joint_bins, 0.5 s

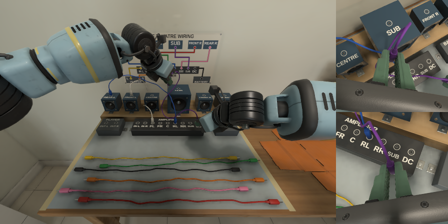R joints 139 43 -107 116 -119 53 51, 592 -126 106, 61 28 -74, 53 -84 12, 11. L joints 138 15 -91 68 -92 60 15, 711 0 229, 54 -38 -75, -64 -76 -9, 11. Torso joints 313. Base. Head 0 37. Camera 230 0 428, 80 0 -60, 0 -100 0

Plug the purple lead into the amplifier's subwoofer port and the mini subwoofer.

91 133 143 135 45 123 202 0 111 124 121 129 78 76 192 0 128 128 128 128 128 128
